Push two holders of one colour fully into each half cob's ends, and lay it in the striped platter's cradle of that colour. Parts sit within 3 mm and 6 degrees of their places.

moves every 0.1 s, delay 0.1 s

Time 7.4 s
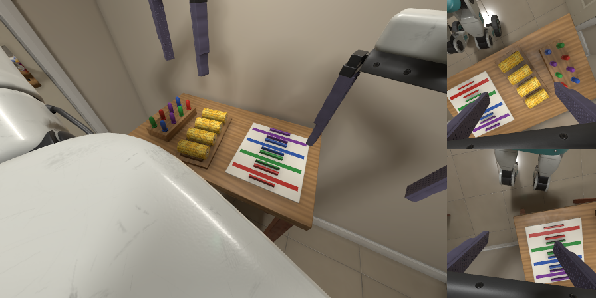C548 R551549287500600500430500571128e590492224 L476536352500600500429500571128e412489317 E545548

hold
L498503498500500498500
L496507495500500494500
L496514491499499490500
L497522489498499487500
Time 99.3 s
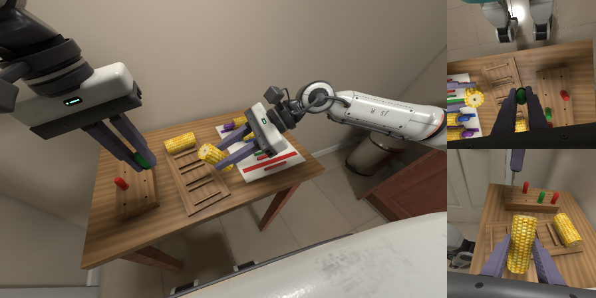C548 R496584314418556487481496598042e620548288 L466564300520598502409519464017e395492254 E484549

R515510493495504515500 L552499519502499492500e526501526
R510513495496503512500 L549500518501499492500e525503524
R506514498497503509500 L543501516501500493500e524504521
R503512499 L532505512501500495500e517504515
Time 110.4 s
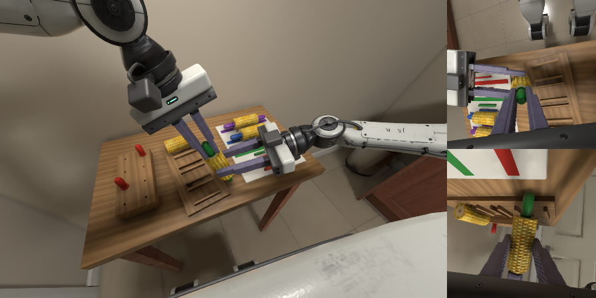C548 R495583310407534489512500401042e623542285 L492569310534594504413533464017e407494266 E484549

L499498500500500500517
hold
hold
L500499500
hold
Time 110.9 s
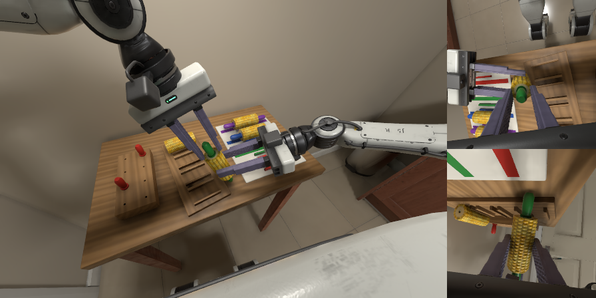C548 R495583310407534489512500401042e623542285 L492569310534594504413533464034e407494266 E484549

hold
L499497500
L496490500
L491480499
L486470498500500501500e494489487
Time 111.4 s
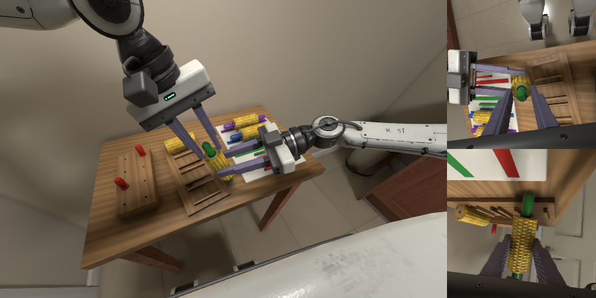C548 R495583310407534489512500401042e623542285 L490566310534594504413533464034e406493264 E484549

L476476497499500504500
L462494494499500507500
R502498502500500499500 L453510493499500508500
R505495505501499497500 L451519493499500509500e480503485
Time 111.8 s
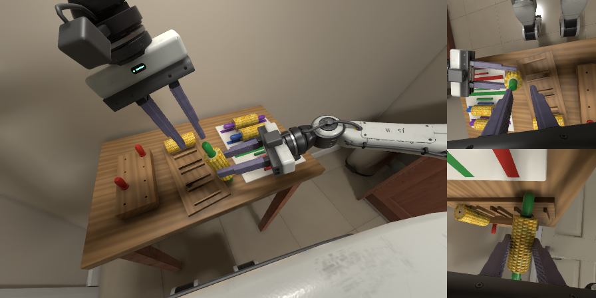C548 R495583310407534489512500401042e623542285 L480559309529596504411528464034e402491260 E484549

R508493508502499494500 L451523493499500509500e483503486
R510494510502498490500 L451523493499500509500e483505486
R512497511503497486500 L451523492498500509500e483507487
R515498513504497484500 L452523493498500509500e484508488
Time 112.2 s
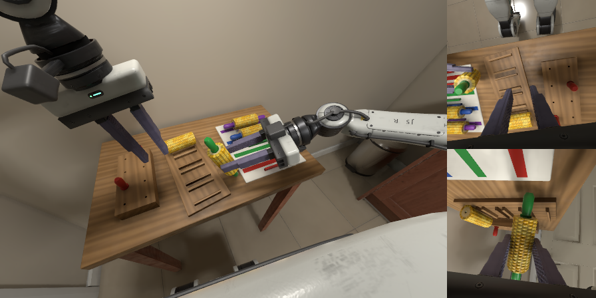C548 R498581313410543488514501401042e623539285 L459568306516599502408516463034e393493253 E484549

R517499515504497484500 L454522493499500509500e486507488
R517500516504497483500 L458520494499500508500
R517501516505497483500 L466515495499500507500
R517502516505497483500e489486513 L476511496
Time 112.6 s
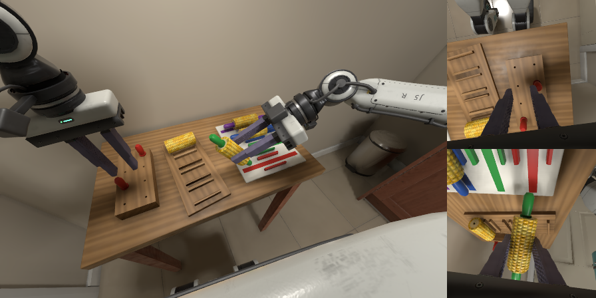C548 R505581320425565487519503402042e621534290 L439577303504600500407504463034e386496247 E484549

R518503515504497483500e487484514 L486506498500500502500
R518503516504496483500 L494503499
R518504516504496483500 L499501500500500501500
R518504516505497483500
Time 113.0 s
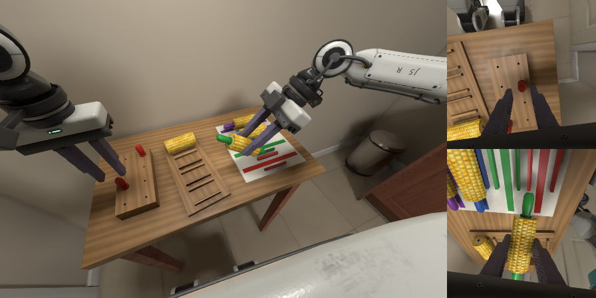C548 R513582327445583489525504403042e615528296 L432581301501600500407500463034e384498245 E484549

R518503516505497483500
R519503516504497483500
R519504516504497483500
R519504516505497483500
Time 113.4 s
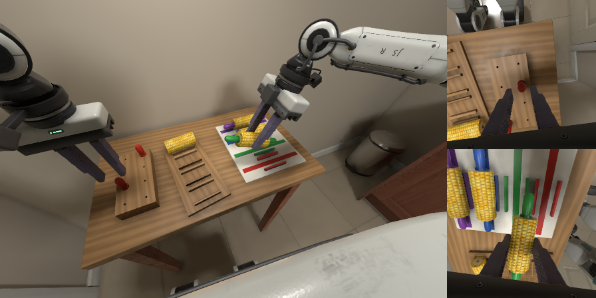C548 R522584334468595493531503405042e608523302 L432581301500600500407500463034e384498246 E484549

R518503516505497484500
R516503514504497485500
R514504513503497488500
R513504512502498493500
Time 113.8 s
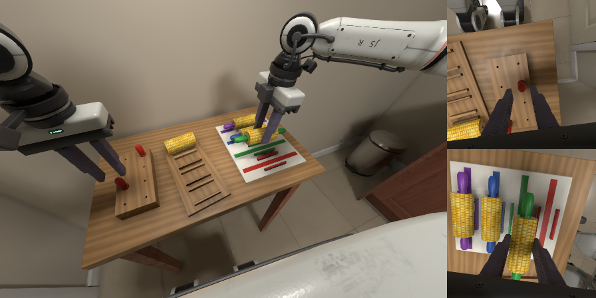C548 R529586340493600498536501407042e601519306 L432581302500600500407500463034e384498246 E484549

R510503509501500497500
hold
hold
hold
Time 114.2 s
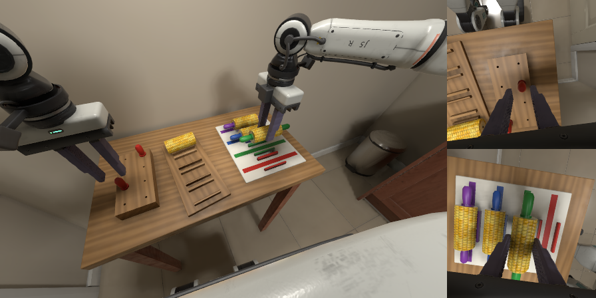C548 R533587344500600500537500407042e599519307 L432581302500600500407500463034e384498246 E484549

hold
R500505500
R499512500e498500501
R500519500
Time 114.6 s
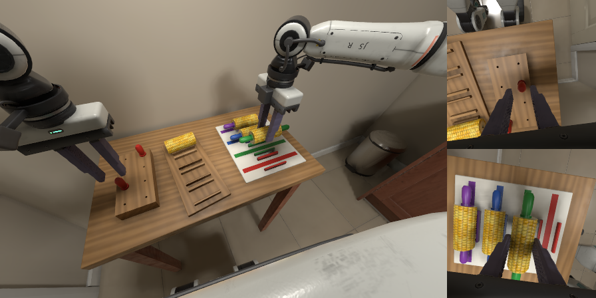C548 R533589344499600500537500407042e599519307 L432581302500600500407500463034e384498246 E484549

R499521500
R500519500
R500514499
R500510500
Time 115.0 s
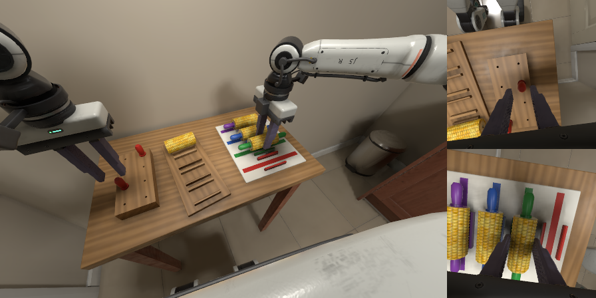C548 R533597344499600500537500407042e599521308 L432580301500600500407500463034e384498245 E484549

R500509500500500500512
R500505500
hold
hold
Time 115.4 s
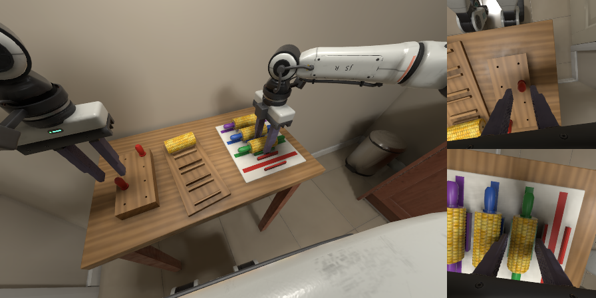C548 R533600344499600500537500407054e599523308 L432580302500600500407500463034e384498246 E484549

R500499500
R500492500
R500482500
R498469500500499499503
R493462500
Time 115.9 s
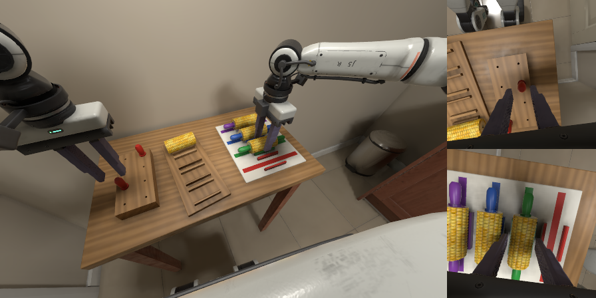C548 R533594344499600500537500407054e598520308 L432581302500600500407500463034e384498246 E484549

R476470499500498500500
R459482499500498500500
R449493499500497500500
R446500499500497500500e454493515
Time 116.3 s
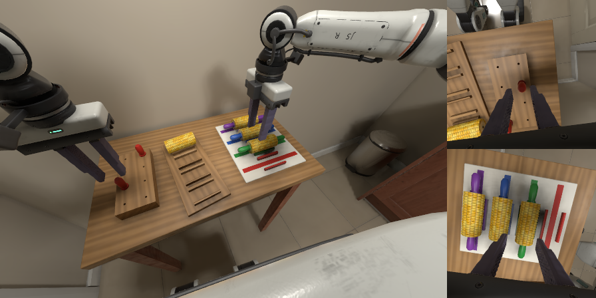C548 R523583344500600500539500408057e591516311 L432580302500600500407500463034e384498246 E484549

R446503499500498500500e451495513
R446502499500498500500e451498510
R445502499500497501500
R445503499501497501500
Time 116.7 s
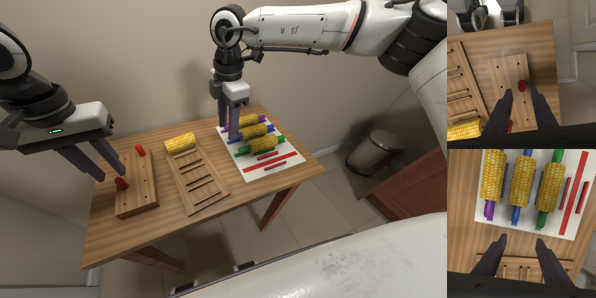C548 R500584343501600499543499410057e569514317 L432580302500600500407500463034e384498246 E484549

R446502499501497501500
R447502499
R450502500500498501500
R455502500501498500500
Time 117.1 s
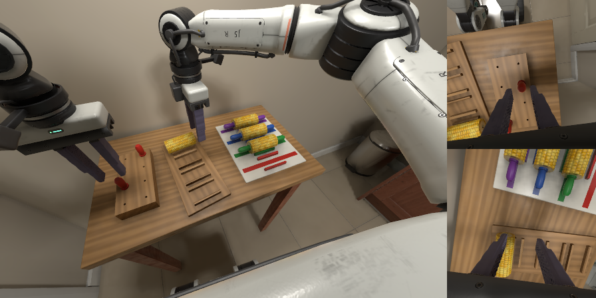C548 R476585343500600499546499411057e546516317 L432581302500600500407500463034e384498246 E484549

R466501500501498500500
R477501500
R489500501
hold
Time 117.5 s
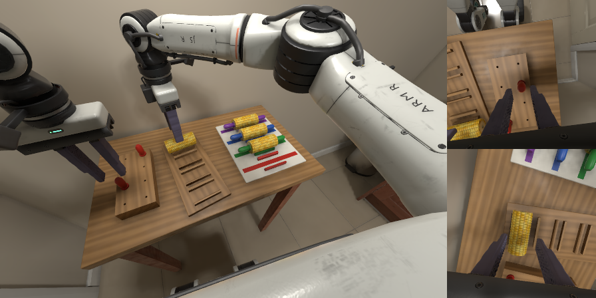C548 R460585343501600499549499413057e529518313 L432581302500600500407500463034e384498246 E484549

hold
hold
hold
R500507500 L500508500
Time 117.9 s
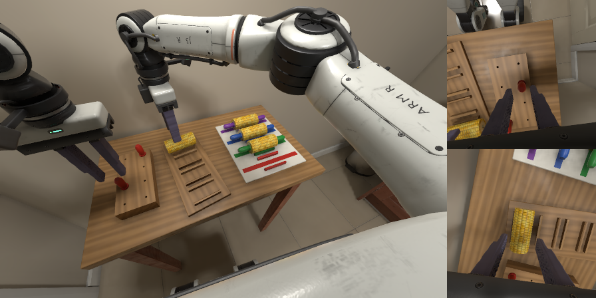C548 R459585343500600500549500413057e528519312 L432581302500600500407500463034e384498246 E484549

R500516500500500500497 L500517500
R500523500 L500525500
R500524501 L500528500e500507507
R500521500 L500524500
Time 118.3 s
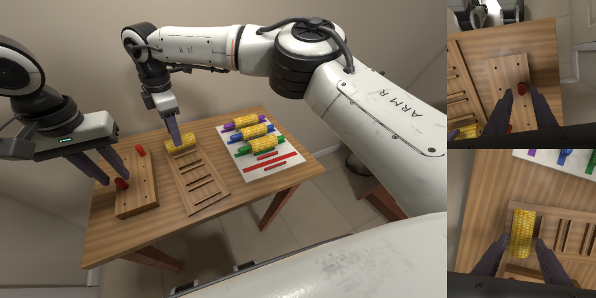C548 R459591343500600500549500413057e528521313 L432587302500600500407500463034e383501247 E484549

R499516500500500501497 L500517500
R500509500500500501497 L500509500
R500502500500500500497
R500499500500500500497
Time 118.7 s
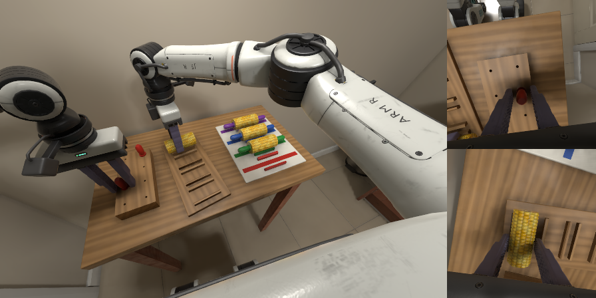C548 R459598343500600500548500413051e529525314 L432595302500600500407500463034e383503249 E484549

R500499500500500500497 L500499500500500500466
R500500500500500500497
R500500500500500500497
R500500500500500500497
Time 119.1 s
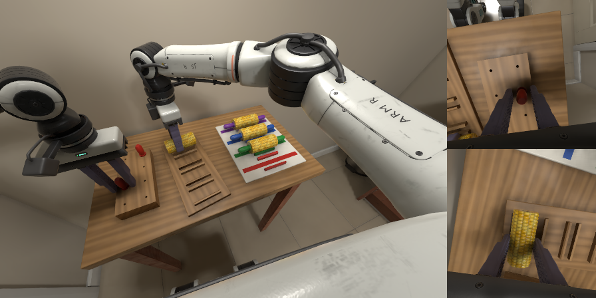C548 R459598343500600500548500413044e529525314 L432595302500600500407500463018e383503249 E484549

hold
R500500500500500500497
hold
R500500500500500500497
R500499500
R500492500500500500497
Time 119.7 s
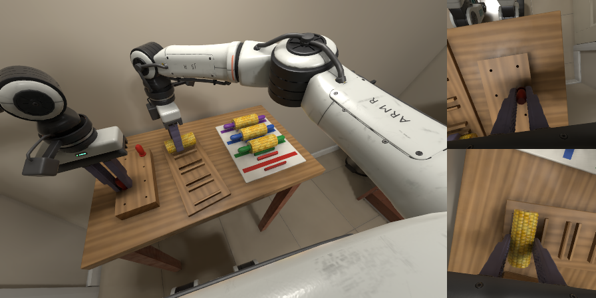C548 R459598343500600500548500413042e529525314 L432595302500600500407500463017e383503249 E484549

R499483500500500501500
R499475499499501506500
R500470497497503510500
R506470494495504514500
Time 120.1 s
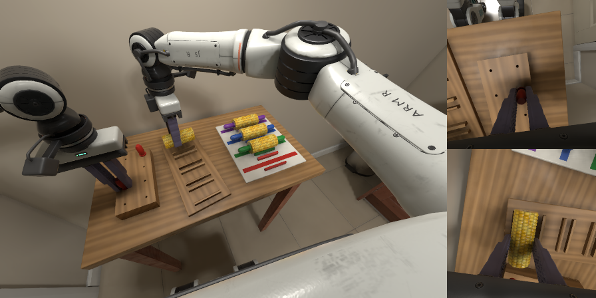C548 R459590342494600499547502412042e531522314 L432595302500600500407500463017e384503249 E484549

R512476489494504516500 L500499500
R518485485494505516500 L500492500
R522494482494505516500 L500482500
R524499481494505517500 L501472500
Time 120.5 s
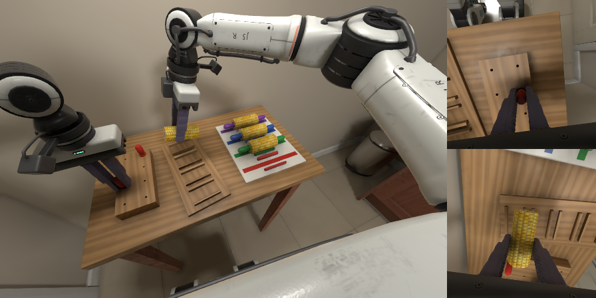C548 R465582337471595492540505409042e553520319 L432592302500600500407500463017e383502249 E484549

R524501481494505517500 L501464500500500499500
R524501481494504516500 L503454500501500496500e499487485
R524501481494504516500 L507451500501500494500e501486485
R524501481494504516500 L524460503500500493500e507488498
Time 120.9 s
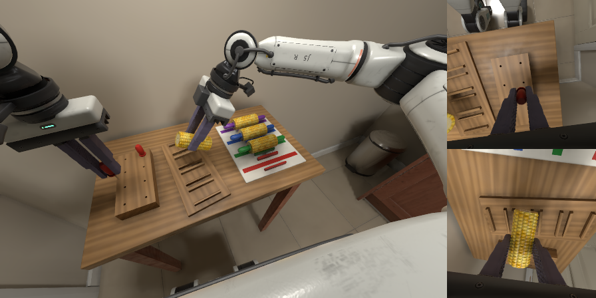C548 R477582328444582488530507405042e587530315 L433572302505600501407506463017e383496242 E484549

R525501482494504516500 L542474506500500493500e515489512
R525500483494505516500 L552487508500500493500e519491520
R525500482494505516500 L556495508501500492500e520494522
R525500482494504517500 L556499507501500492500e521496523
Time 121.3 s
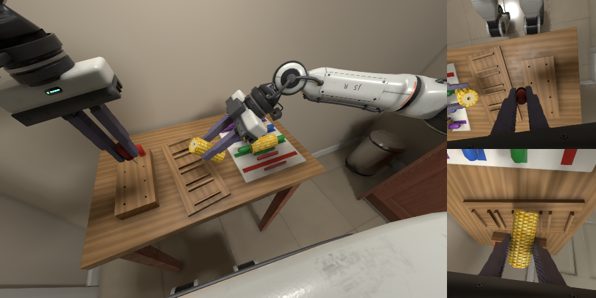C548 R488582320425564487522505403042e609538302 L454565305516599502408515463017e391492250 E484549

R525500483494504517500 L556499508501500492500e522497523
R524502484495504516500 L557499508501500492500e524498523
R522506485495504515500 L556499508501500492500e525499522
R517510489496503512500 L553500507502500492500e524500519
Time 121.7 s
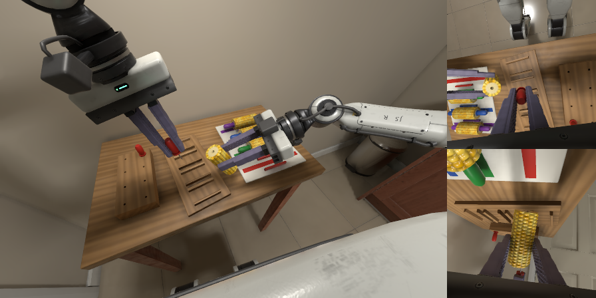C548 R497583314412545488515503401042e621543289 L476564308525597502410524464017e399491258 E484549

R511513493497502509500 L547501507502500493500e522502517
R505513496498501505500 L534505505501500495500e517503514
R502511498 L521507503
R501506499 L510505501
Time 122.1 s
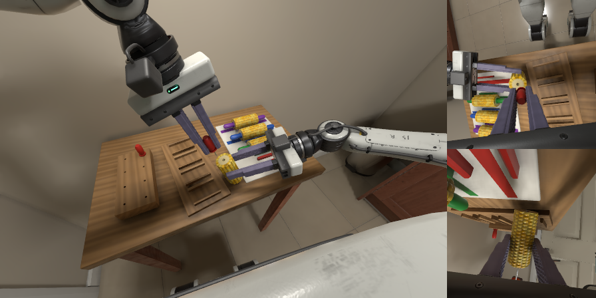C548 R501588311407534489511500401042e626545280 L494566310533594504412532464017e409491265 E484549

R500502500500500500500 L502502501500500499500
hold
L499500500
L500501500
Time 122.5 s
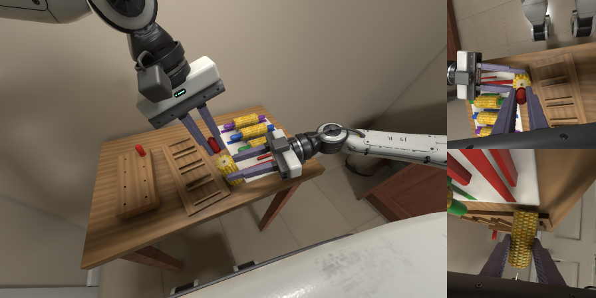C548 R501589311407534489511500401042e626545280 L495567310534594504413533464017e410492267 E484549

L502506500
L504512501
L505516501
L506518500
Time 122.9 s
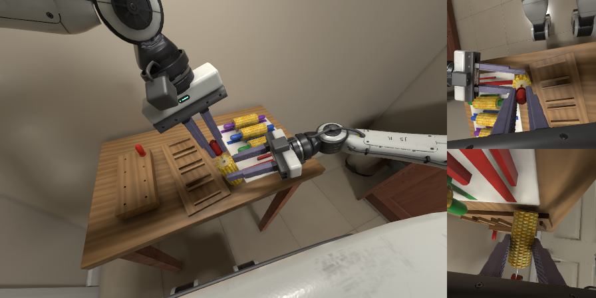C548 R501589311407535489511500401042e626545281 L496570311534594504413533464017e411493268 E484549

L506517500
L505514500
L505514501
L505514500
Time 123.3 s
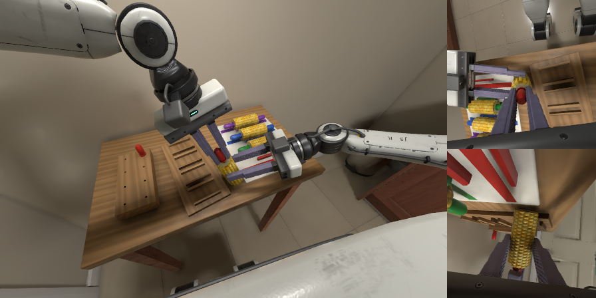C548 R502589311407535489511500401042e626545281 L499576311534594504413533464017e413496271 E484549

L505517500e507502504
L505517500
L503513500
L503512500500500500500
